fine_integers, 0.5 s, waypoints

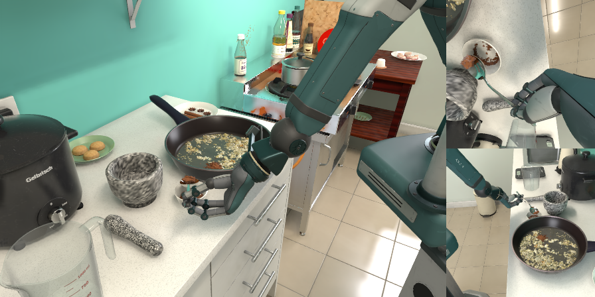R 99 599 93, 19 98 -9, -21 -5 -98, 0, tips 15 42 124, 24 54 125, 5 54 125. Camera -420 647 530, 83 -19 -53, -23 -97 0
9882,59856,9259,-16291,3214,117,0,1479,4162,12431,2379,5383,12494,494,5381,12481

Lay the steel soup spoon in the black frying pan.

11642,58677,11197,-16275,2950,-212,0,1672,6307,11510,2059,4193,11917,529,4434,12070
